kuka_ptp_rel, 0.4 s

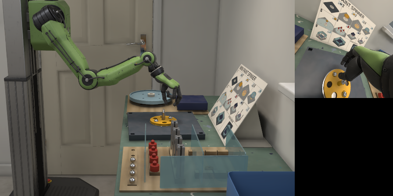R joints 33 11 84 -81 16, 645 -268 117, 0 0 -100, 95 -33 0, 27, tips 15 26 125, 24 68 125, 7 68 126, -10 40 66. Torso joints 710. Base. Camera 597 -2056 627, -3 96 -27, 100 4 1

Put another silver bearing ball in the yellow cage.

PTP_REL {A1 -0.01, A2 0.00, A3 0.32, A4 -0.31, A5 0.00}
SET_base({forward 0.0, left 0.0, turn_left 0.34})
